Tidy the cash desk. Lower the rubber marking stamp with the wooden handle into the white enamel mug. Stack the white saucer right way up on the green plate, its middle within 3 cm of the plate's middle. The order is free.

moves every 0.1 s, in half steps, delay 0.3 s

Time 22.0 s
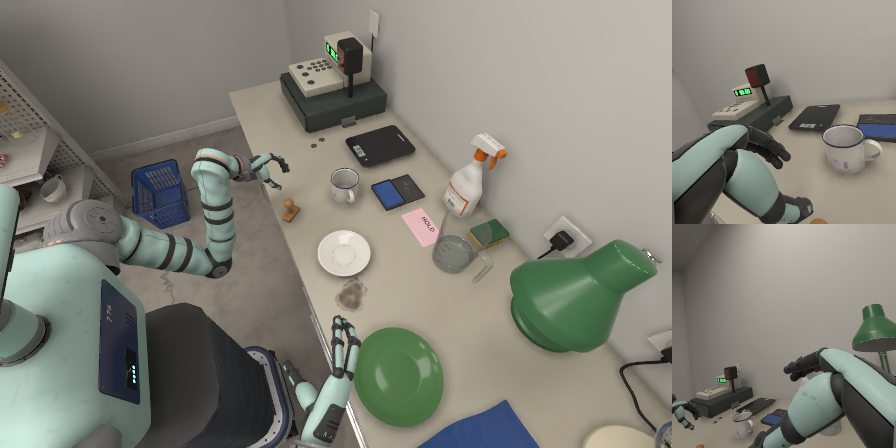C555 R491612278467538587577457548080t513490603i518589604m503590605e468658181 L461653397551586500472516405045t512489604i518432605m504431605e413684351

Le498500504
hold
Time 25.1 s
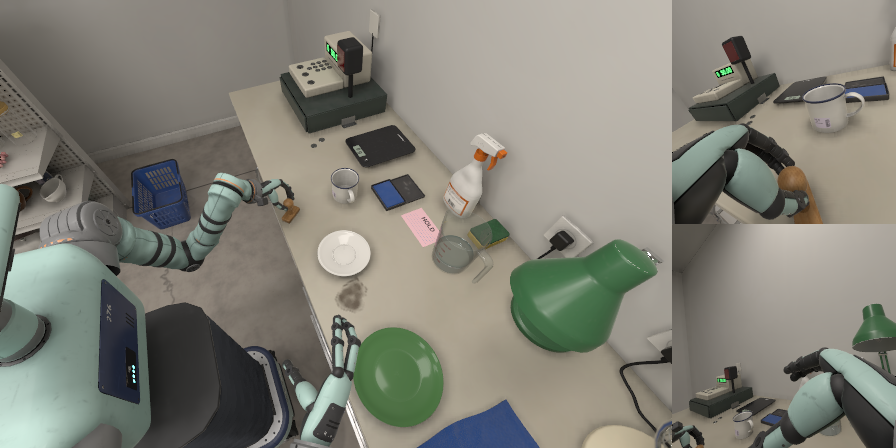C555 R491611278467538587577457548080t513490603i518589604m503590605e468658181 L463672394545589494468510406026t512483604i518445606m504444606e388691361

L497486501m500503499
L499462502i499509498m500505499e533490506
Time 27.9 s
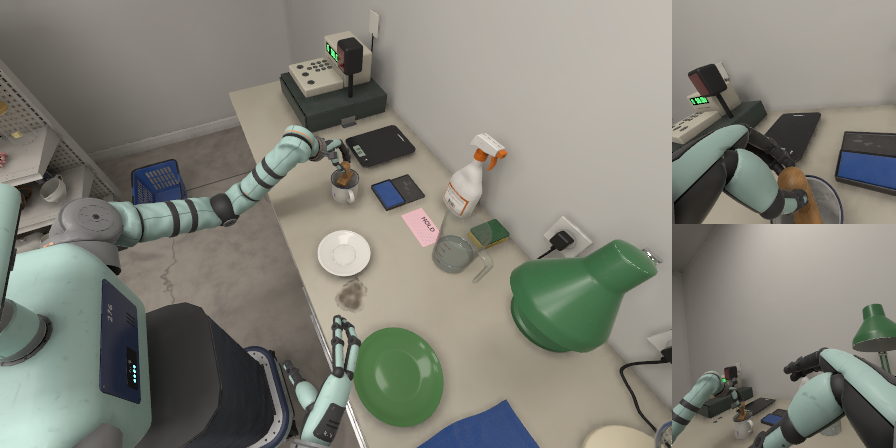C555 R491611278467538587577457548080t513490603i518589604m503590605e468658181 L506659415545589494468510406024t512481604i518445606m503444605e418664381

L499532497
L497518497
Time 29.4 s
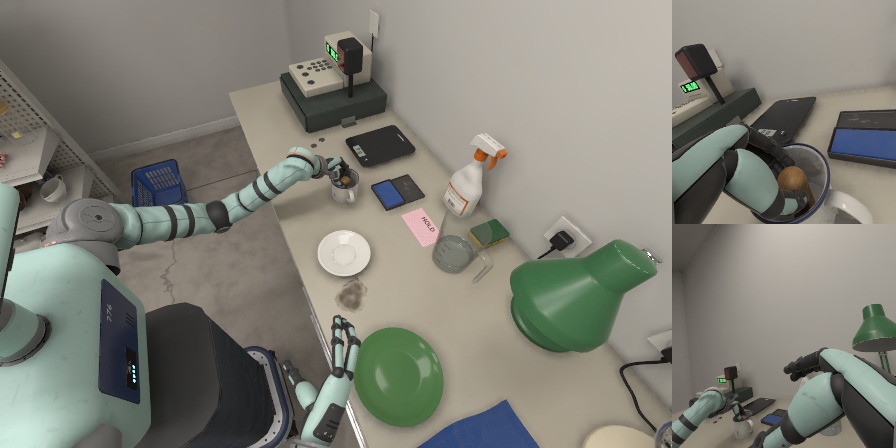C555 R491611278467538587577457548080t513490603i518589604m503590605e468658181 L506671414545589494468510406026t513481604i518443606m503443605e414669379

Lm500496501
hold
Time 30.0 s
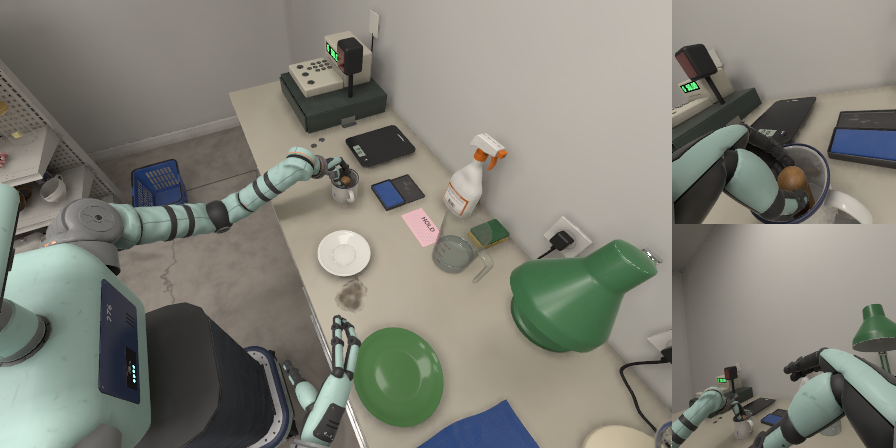C555 R491611278467538587577457548080t513490603i518589604m503590605e468658181 L506670414545589494468510406027t513482604i518442606m504442605e414669379

L482444466508508497500t500496500i500497499m501501500
L470464443518514495500e478522495
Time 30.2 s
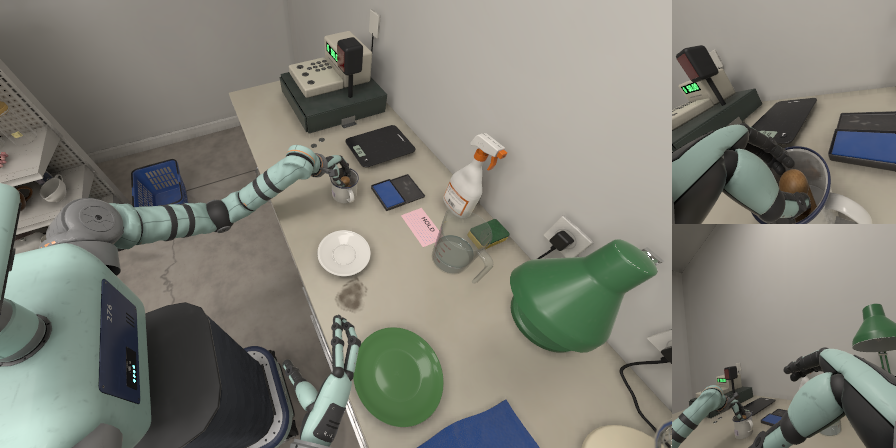C555 R491611278467538587577457548080t513490603i518589604m503590605e468658181 L506668415545589494468510406032t513485604i518442606m503439606e414668379

L461488424523520493500e454540495
L459500421526524492500
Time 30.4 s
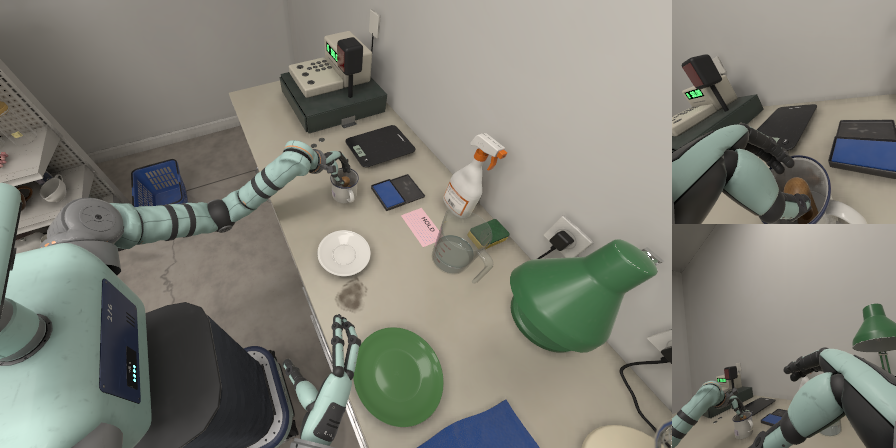C555 R491611278467538587577457548080t513490603i518589604m503590605e468658181 L505663412546589495466512407033t512485604i518441606m503438605e415668379

L460506423528526491500
L463508429528526491500
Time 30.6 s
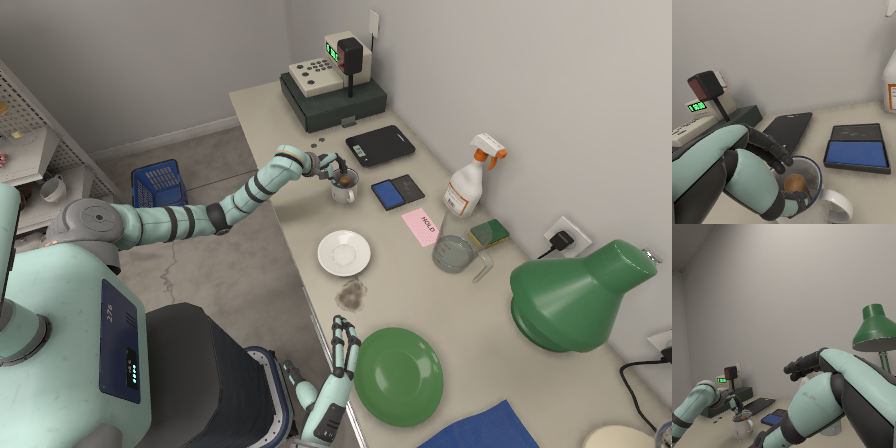C555 R491611278467538587577457548080t513490603i518589604m503590605e468658181 L501660403548588500459523412030t513482604i518440605m504440605e410673378

L466508433526526492500
L465508435526526492500
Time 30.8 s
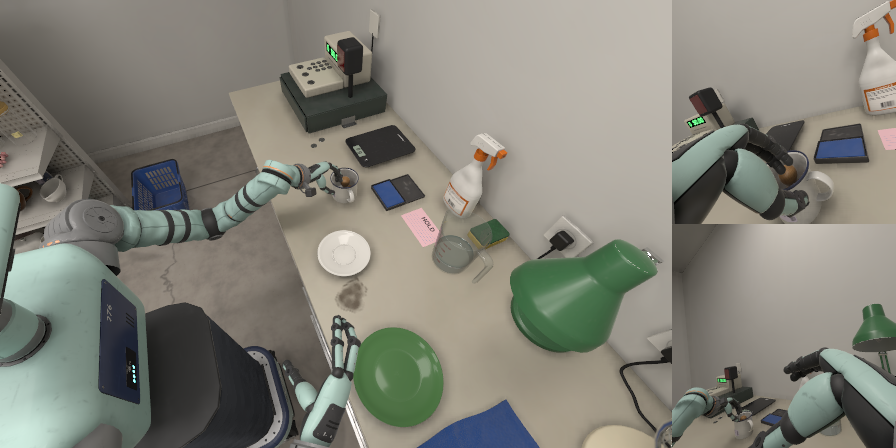C555 R491611278467538587577457548080t513490603i518589604m503590605e468658181 L497660394552585505452534419030t513482604i518440605m504440605e404677377

L465508435528526491500e443510516
L466508433528526491500e444504517
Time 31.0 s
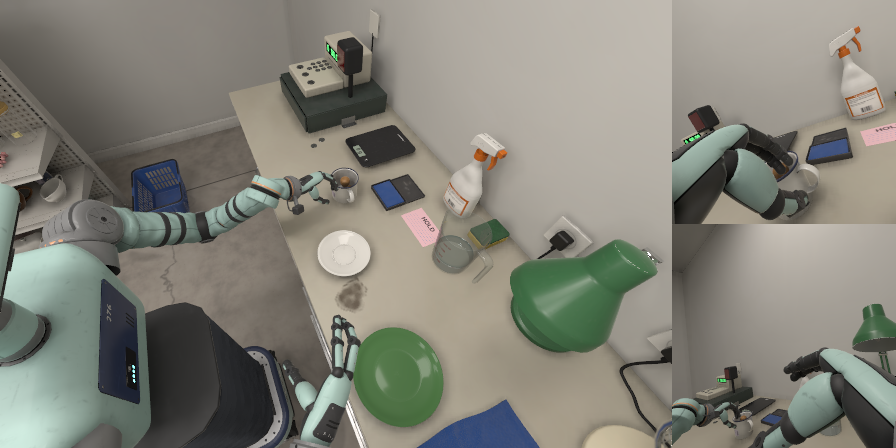C555 R491611278467538587577457548080t513490603i518589604m503590605e468658181 L494661389554583508448541425030t513482604i518440605m504440605e401679377

L466510433526526492500e448504514
L466512433526526492500e449502512
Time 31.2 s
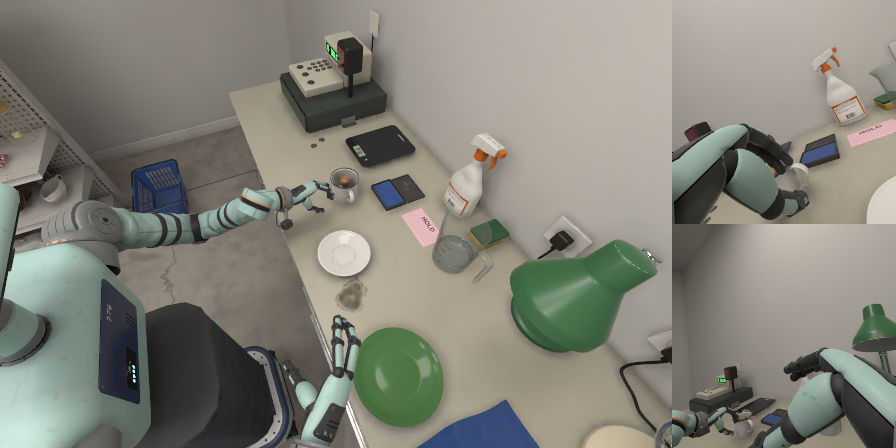C555 R491611278467538587577457548080t513490603i518589604m503590605e468658181 L491662382558581512443550435030t513482604i518439605m504440605e394681378

L467518431528526491500e452502509
L470528425528526491500e456502505
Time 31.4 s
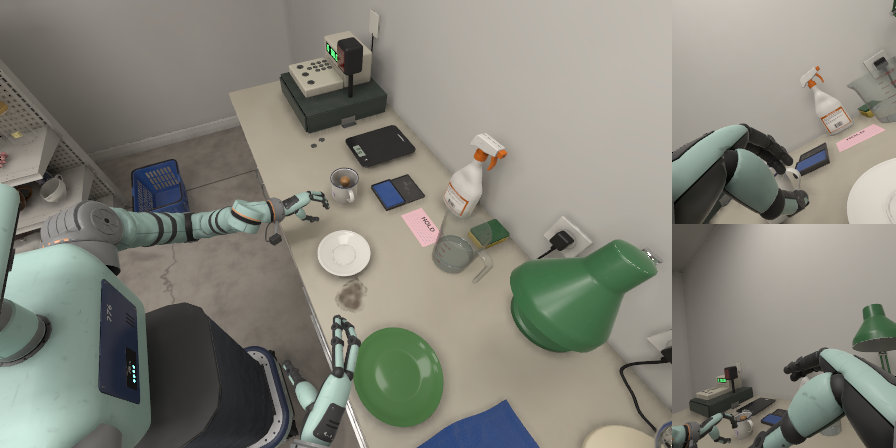C555 R491611278467538587577457548080t513490603i518589604m503590605e468658181 L486663373563576515438561450030t513482604i518439605m504440605e385682380

L476540426526524492500e461504500
L492550444520520494500
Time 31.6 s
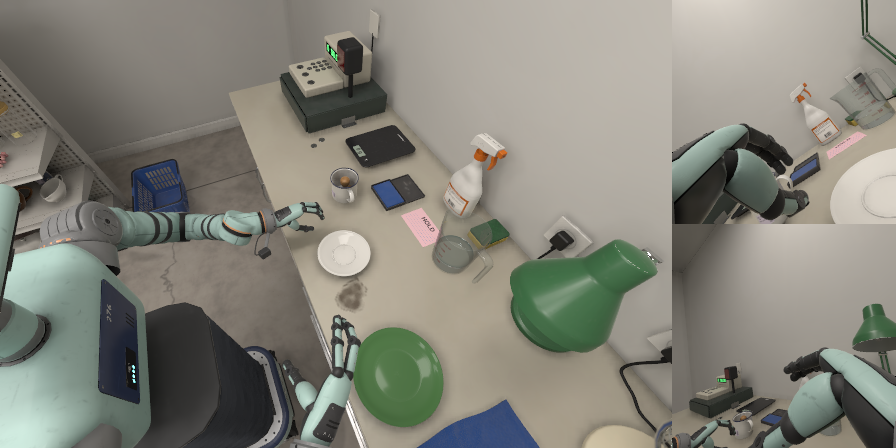C555 R491611278467538587577457548080t513490603i518589604m503590605e468658181 L483665365567572517437568462030t513482604i518439605m504440605e380682381

L506556466513516495500
L505536483508510497500
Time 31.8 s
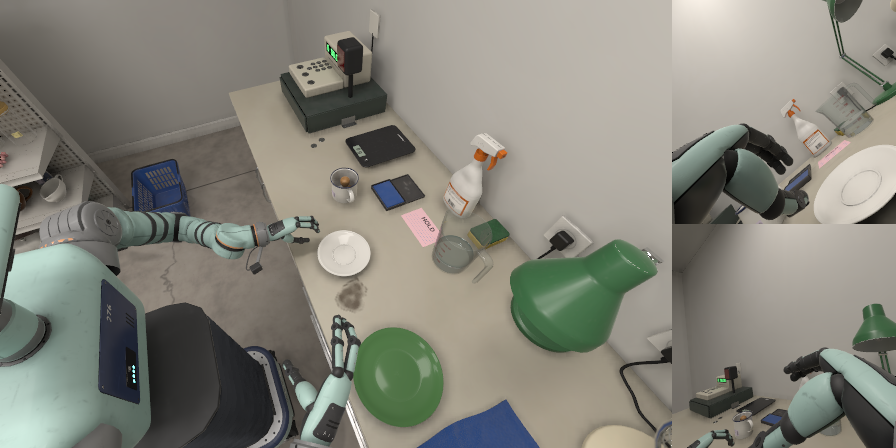C555 R491611278467538587577457548080t513490603i518589604m503590605e468658181 L481668359570569518436572472030t513482604i518439605m504440605e378683381

L500512496
hold
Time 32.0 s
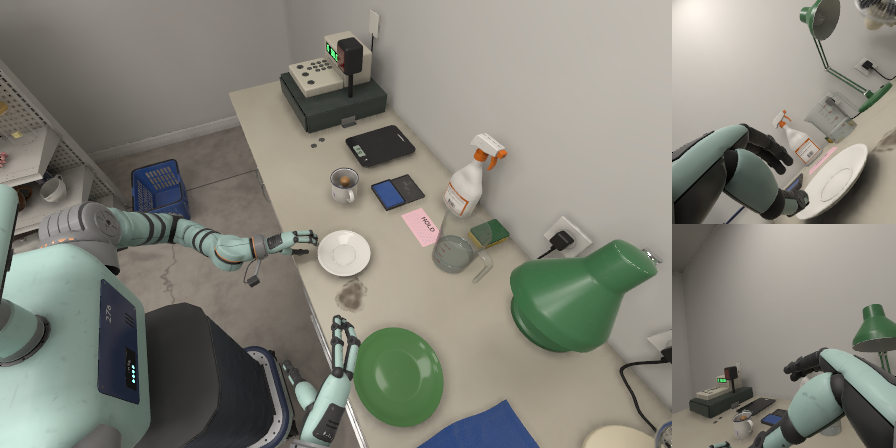C555 R491611278467538587577457548080t513490603i518589604m503590605e468658181 L481673354572566518436575482030t513482604i518439605m504440605e375683380

hold
L510512502
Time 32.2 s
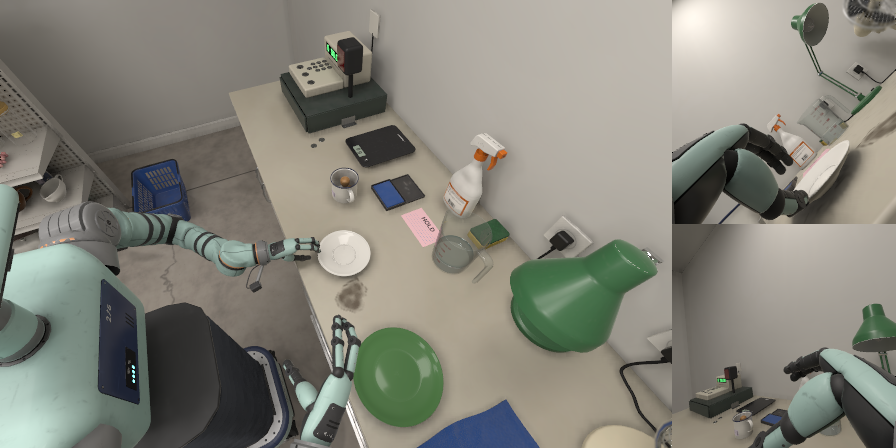C555 R491611278467538587577457548080t513490603i518589604m503590605e468658181 L482677352574565518436576485030t513482604i518439605m504440605e373684380

L522528505
L528524506
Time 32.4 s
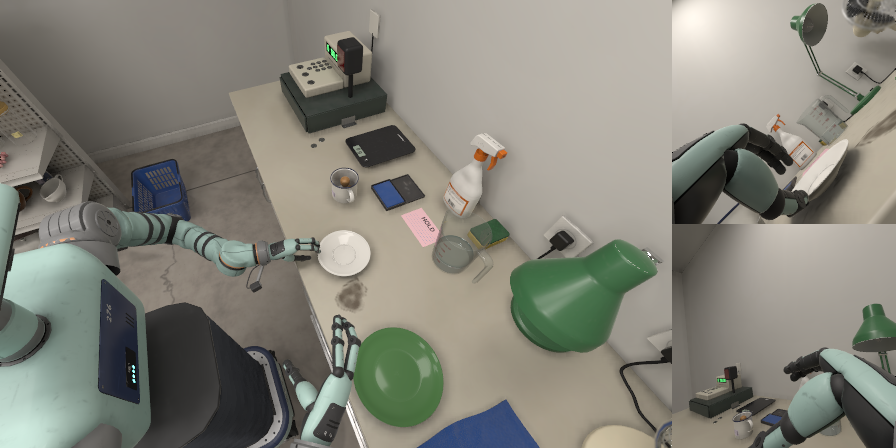C555 R491611278467538587577457548080t513490603i518589604m503590605e468658181 L482677352574565518436576485030t513482604i518439605m504440605e373683380

L530512507
L525504507e524496504
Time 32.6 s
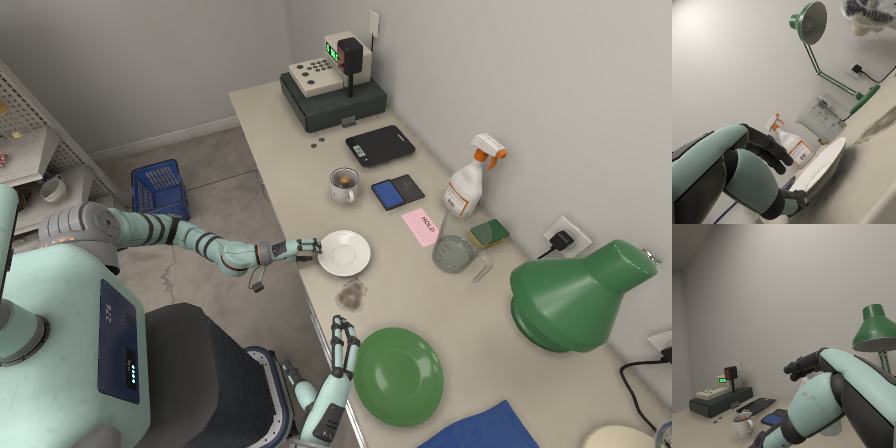C555 R491611278467538587577457548080t513490603i518589604m503590605e468658181 L484679353574565518436576485030t513482604i518439605m504440605e374684379

L517498505e522494505
L507496503
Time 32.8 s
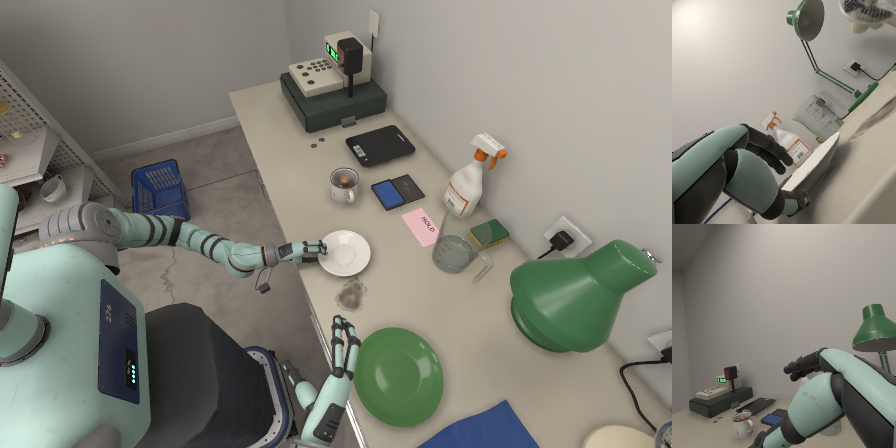C555 R491611278467538587577457548080t513490603i518589604m503590605e468658181 L488682354574565518436576485030t513482604i518439605m504440605e377684378

L500496500
hold
